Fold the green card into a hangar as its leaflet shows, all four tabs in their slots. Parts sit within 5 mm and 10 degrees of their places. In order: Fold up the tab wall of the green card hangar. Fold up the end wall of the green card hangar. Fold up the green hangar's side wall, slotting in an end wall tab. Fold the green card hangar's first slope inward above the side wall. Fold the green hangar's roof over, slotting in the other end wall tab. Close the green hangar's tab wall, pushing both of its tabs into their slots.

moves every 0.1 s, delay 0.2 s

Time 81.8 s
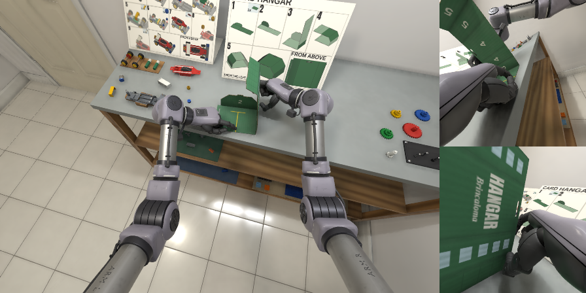C564 R535644370444581518457453577023t516520608i523573610m505544575r489540566l473538559e567632264 L499661342539592500410538479000t533422595i526390621m505460564r489463559l473464555e460629260 E497564

R496485500500500498500t499499501
R492490501499500496500
R489496501499500494500 Li499512503
R487500501499500492500
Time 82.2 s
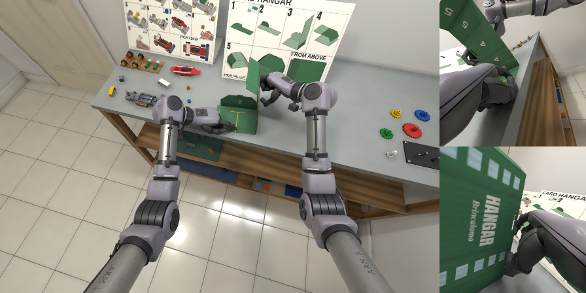C564 R534638370447583518455455577024t516519609i523573610m505544575r489540566l473538559e565631266 L499661342539592500410538479000t533422595i526390621m505460564r489463559l473464555e460629260 E497564

R487503500499500492500 Li499512503
R489504500499500493500
R492504500499500495500
R496503500499500497500 Li499512504
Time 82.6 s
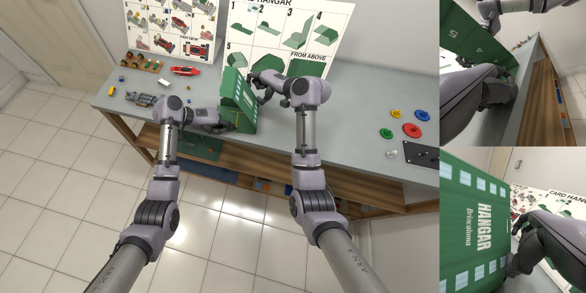C564 R529638371456588516450461577025t515519609i523573610m505544575r489540566l473538559e558629268 L499661342539592500410538479000t533422595i526390621m505460564r489463559l473464555e460629260 E497564

hold
R499501499 Li499512504
Li499512504
Rt501501499 Li499512504
R496499499500499498500 Li499512504
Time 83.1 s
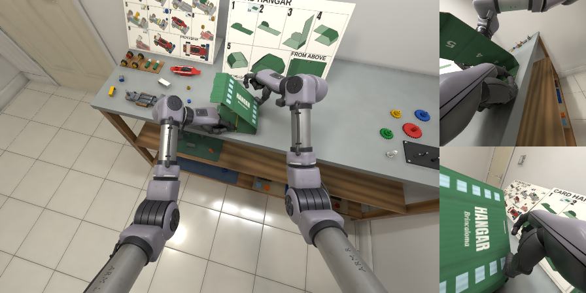C564 R528639371459590516449463578025t515519609i523573610m505544575r489540566l473538559e556629269 L499661342539592500410538479000t533422595i526390621m505460564r489463559l473464555e460629260 E497564

R493496499500497495500
R489491499500494492500t501501500
R485488500501493490500
R482484501501494491500
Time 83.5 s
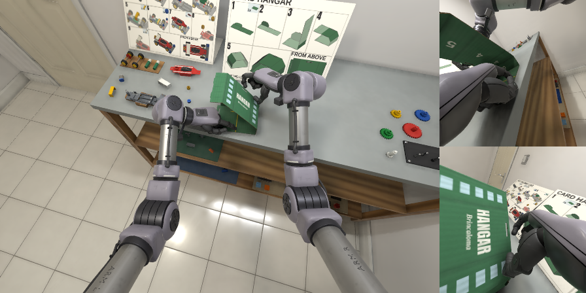C564 R526637371464592514443467575024t516519608i523573610m505544575r489540566l473538559e553626271 L499661342539592500410538479000t533422595i526390621m505460564r489463559l473464555e460629260 E497564

R480481501500496493500 Li499512503
R480481501500498495500t501501501
R481484501500499497500
R483491501499500498500t500501501
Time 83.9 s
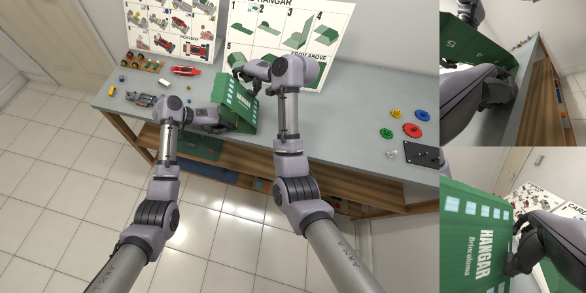C564 R519630371473595513435472571024t516520608i523573610m505544575r489540566l473538559e547621274 L499661342539592500410538479000t533422595i526390621m505460564r489463559l473464555e460629260 E497564

R486497501499500498500 L500505498
R490500500500500498500 L499502498
R495502500500500498500t499500500 L496500497
L488496496
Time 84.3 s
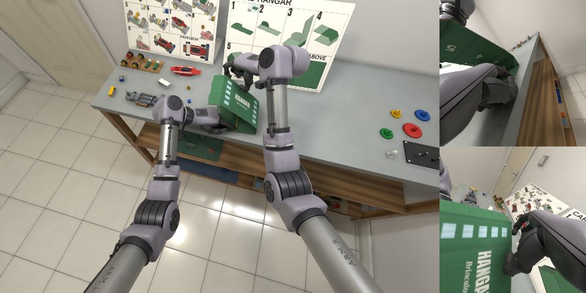C564 R512627372477596512434475571023t516520609i523573610m505544575r489540566l473538559e539617276 L499661342539592500410538479000t533422595i526391621m505460564r489463559l473464555e460629260 E497564

Rt500499500 L479493496499499502500
R499500500 L469490496i500507502
R498501500 L462488497i500506501
R497503500500500498500 L458488499i501492498
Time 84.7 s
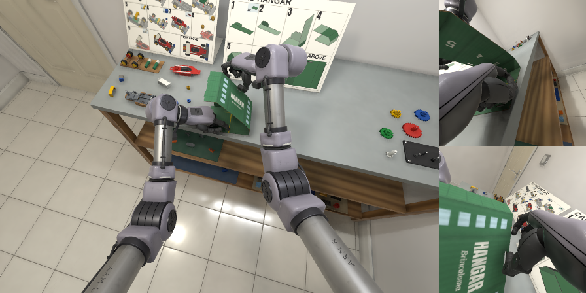C564 R512627372477597512434476571024t516520609i523573610m505544575r489540566l473538559e539616276 L492658341537593500410536478000t533422595i525400624m505460564r489463559l473464555e458630259 E497564

R496506500499500497500 L456487501i501489497
R493509500499500495500 L456488501500500500500i501489497
R492512500499500494500 L460489502
R493512499499500494500 L470492501i500498499
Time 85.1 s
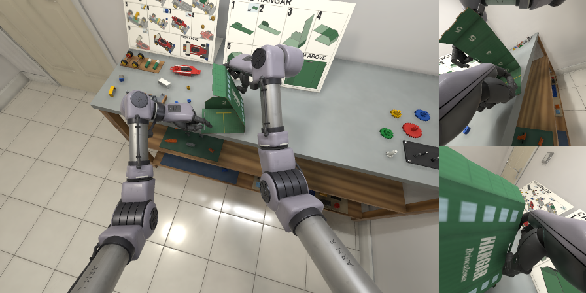C564 R510629372482598511433479571024t516520609i523573610m505544575r489540566l473538559e537616276 L472652341537593500409536478000t533422595i526392622m505460564r489463559l473464555e442631260 E497564

R495511499500500494500 L481495501
R497508499500500496500 L492498501i500499500
R498505499
R500502500500500499500 L500500500
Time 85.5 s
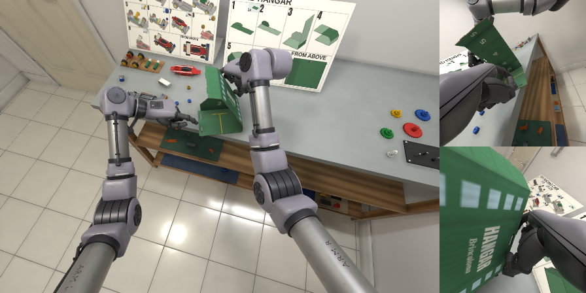C564 R508634372489599510431485571024t516520609i523573610m505544575r489540566l473538559e534615276 L463650341537593500409536478000t533422595i526390621m505460564r489463559l473464555e436629261 E497564

R500501500
hold
hold
hold
hold
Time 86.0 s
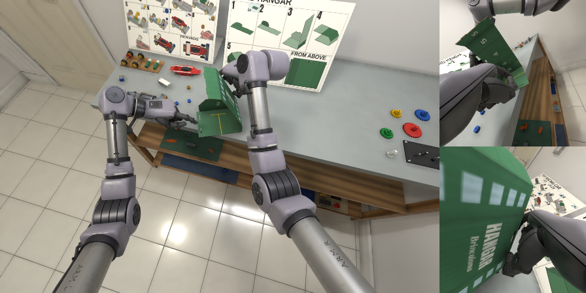C564 R508635372490599510431486571024t516520609i523573610m505544575r489540566l473538559e533615275 L463650341537593500409536478000t533422595i526390621m505460564r489463559l473464555e435629261 E497564

hold
R500500501
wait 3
L502503501500498500500
L504507503500496500500
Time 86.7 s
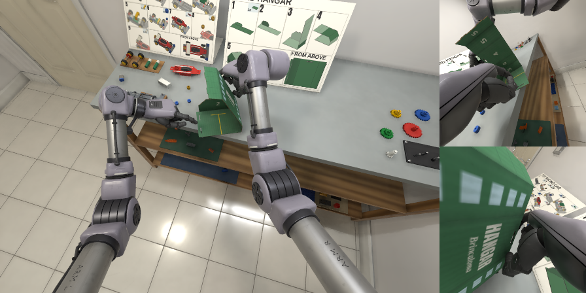C564 R508635372490599510431486571024t516520609i523573610m505544575r489540566l473538559e533615275 L463650341537593500409536478000t533422595i526390621m505460564r489463559l473464555e435629261 E497564

R500500500 L506512506500494500500
L507516507500493500500
L507517507500493500500
L506516505500494500500
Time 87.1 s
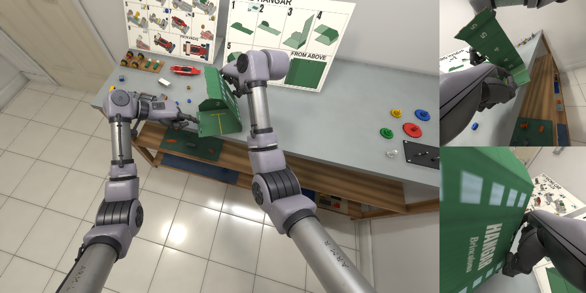C564 R508635372490599510431486571024t516520609i523573610m505544575r489540566l473538559e533615275 L464653343537593502411536472000t533422595i526390621m505460564r489463559l473464555e437630260 E497564

L503514503
L501511501
L501507500
L501505500
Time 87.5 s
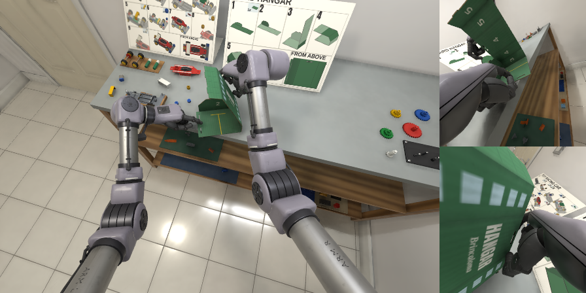C564 R508635372490599510431486571024t516520609i523573610m505544575r489540566l473538559e533615275 L466660345537593504413536466000t533422595i526389621m505460564r489463559l473464555e439632259 E497564

hold
Li500503501
hold
Li500504501
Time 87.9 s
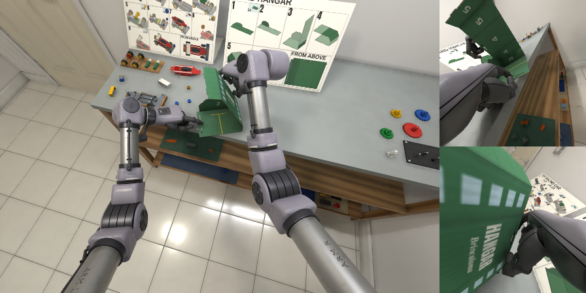C564 R508635372490599510431486571024t516519609i523573610m505544575r489540566l473538559e533615275 L467661345537593505413537466000t533422595i527388620m505460564r489463559l473464555e439632258 E497564

R501500500
R504498501 L500503499i500505502
R507496502
R513494504 L501503500
R518491506500499501500 L503504501i499506502
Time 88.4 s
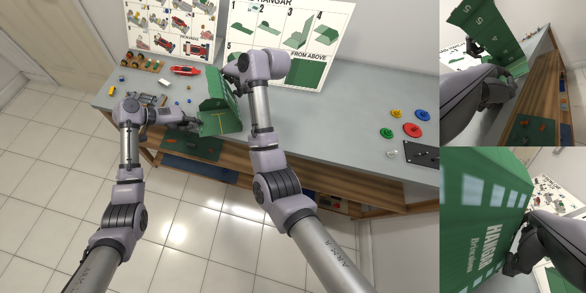C564 R509634373490599510431485571024t516519609i523573610m505544575r489540566l473538559e534614276 L467661345538593505413537466000t533422595i527387620m505460564r489463559l473464555e439632258 E497564

R520486506500496503500 L507503502i499507503
R521482506500494504500 L511503503
R520479505499492506500 L514504504i499507503
R518478505499491507500 L516504505
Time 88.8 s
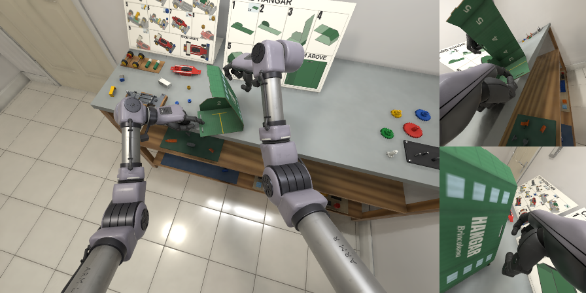C564 R516629375487599510429483568024t516519609i523573610m505544575r489540566l473538559e539612279 L468661346538592505414537466000t533422595i527389621m505460564r489463559l473464555e440632259 E497564

R518478504500491507500 L516504505
R516480504500492507500 L516504505
R512485502499494506500 L516504504
R508490501500496504500 L516504504i499507502
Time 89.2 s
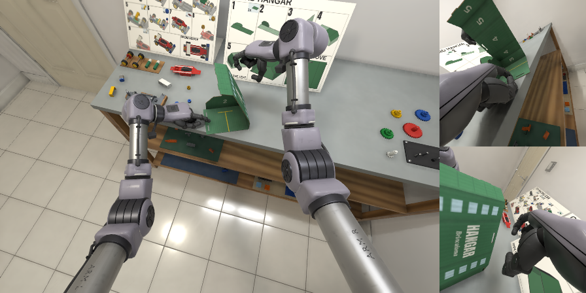C564 R524619377475597507422476558024t516519609i523573610m505544575r489540566l473538559e551603286 L475661349538592505414538466000t533422595i527389621m505460564r489463559l473464555e445630261 E497564

R504495500500498502500 L516505505
L516505505
L516505504
R501500500 L514505503
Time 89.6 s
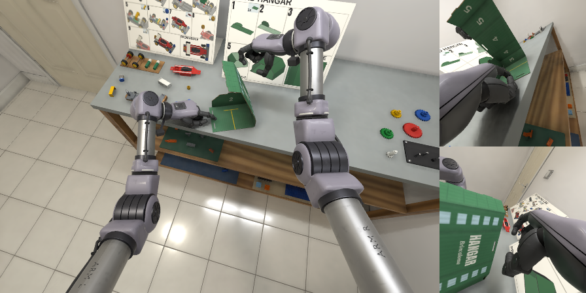C564 R525616377471596505421473555024t516519609i523573610m505544575r489540566l473538559e554600287 L481661351539592505414538466000t533422595i526390621m505460564r489463559l473464555e448628263 E497564

L512505502
L508505501i499505502
L504505500
hold
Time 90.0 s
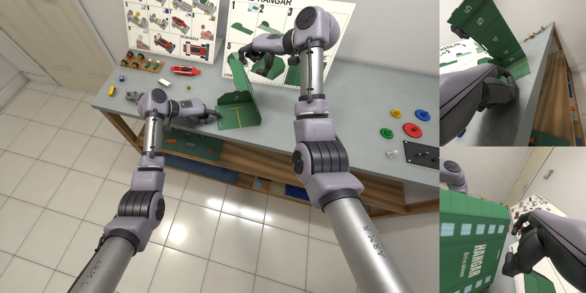C564 R526616378471596505421473555024t516519609i523573610m505544575r489540566l473538559e554599287 L486661353539592505414538466000t533422595i526391621m505460564r489463559l473464555e452625265 E497564

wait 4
R501501499
hold
hold
hold
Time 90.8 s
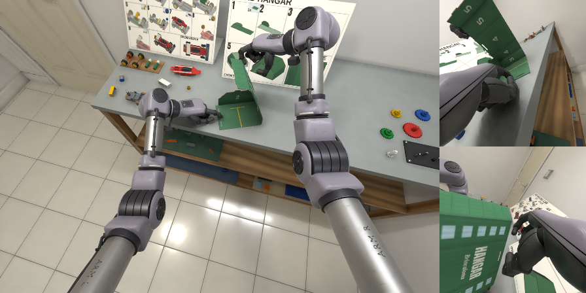C564 R526616378471596505421473555024t516519609i523573610m505544575r489540566l473538559e554600287 L486661353538592505414538466000t533422595i526390621m505460564r489463559l473464555e452625265 E497564

R498501499
R495501499
R490502499 L501504499
R486504499
R483506499500499499500
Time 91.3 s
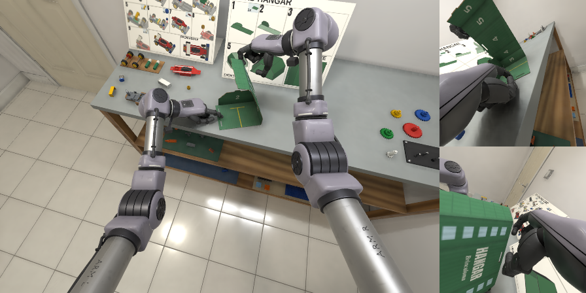C564 R524616377471596505421473555024t516519609i523573610m505544575r489540566l473538559e554600287 L486661353538592505414538466000t533422595i526390621m505460564r489463559l473464555e452625265 E497564

R483506498
R484507497500500499500
R483509497500500498500
R483511497501500497500
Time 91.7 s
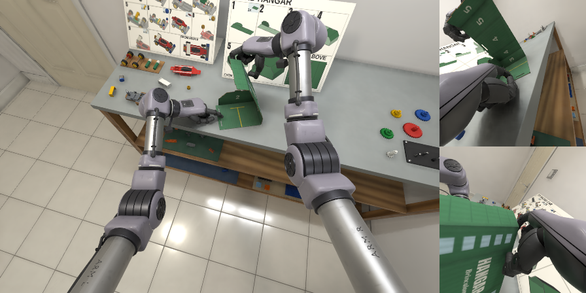C564 R518618377472596505420474554024t516519609i523573610m505544575r489540566l473538559e549600286 L486661353538592505414538466000t533422595i526390621m505460564r489463559l473464555e452625265 E497564

R483511497501500497500
R484513497501500496500
R485514497500500496500
R487515497500500496500
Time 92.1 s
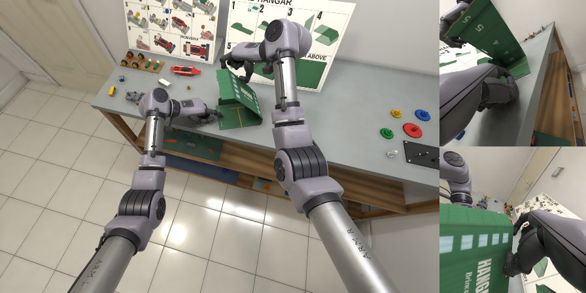C564 R510623376476597506419477554024t516519609i523573610m505544575r489540566l473538559e542603284 L486661353538592505414538466000t533422595i526390621m505460564r489463559l473464555e452625265 E497564

R489515497501500495500
R491514497501500495500t499500500
R493512498501500496500
R496509499t499500499
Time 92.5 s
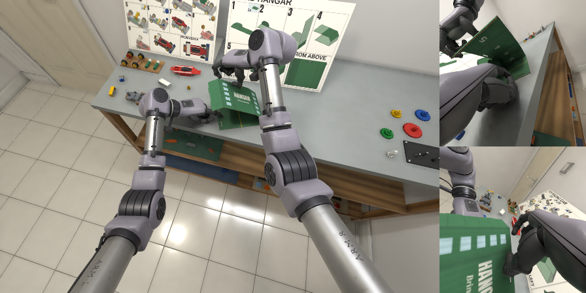C564 R505629375482598507418481554024t516519609i523573610m505544575r489540566l473538559e538604283 L486661353538592505414538466000t533422595i526390621m505460564r489463559l473464555e452625265 E497564

R498506499500500498500t500500499
R499504499
hold
hold
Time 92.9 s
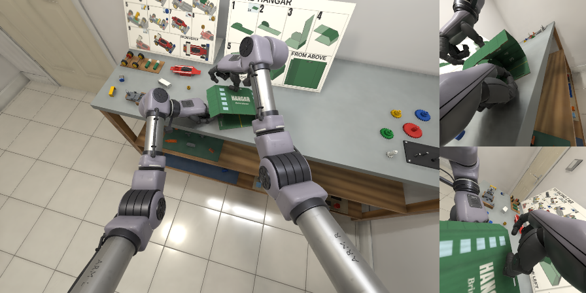C564 R503633375486599507417485554024t515519608i523573610m505544575r489540566l473538559e535605282 L486661353538592505414538466000t533422595i526390621m505460564r489463559l473464555e452625265 E497564

hold
R500501499t501500501
R500502499
R499502499 L500502498
R499502500 L500501498
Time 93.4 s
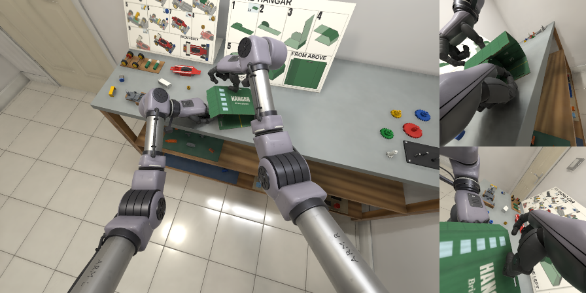C564 R502633374487599507417485554024t515519608i523573610m505544575r489540566l473538559e535605282 L486661353538592505414538466000t533422595i526390621m505460564r489463559l473464555e452625265 E497564

L501499499i500505502
L500497499
L496496498i500503502
L491497497500500501500
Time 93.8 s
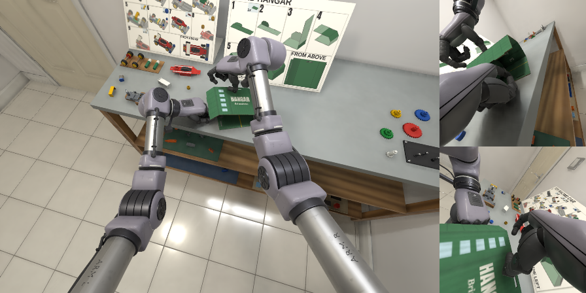C564 R502634375487599507417485554025t516519608i523573610m505544575r489540566l473538559e535605282 L486660353538593505414537466000t533422595i526392622m505460564r489463559l473464555e452625265 E497564

L484496496i500503501
L478495495i500497498
L472493494
L470491493i501495498
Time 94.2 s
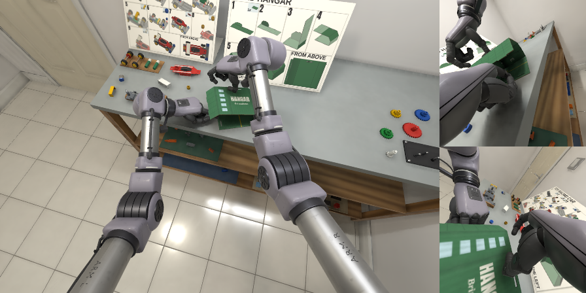C564 R502634375487599507417485554024t516519608i523573610m505544575r489540566l473538559e535605282 L480658351537593505413536466000t533422595i526395624m505460564r489463559l473464555e449627264 E497564

R500502499 L473486492
R499504499500500499500 L478481493
R499507499 L488472495
R498508500501500499500 L496465497
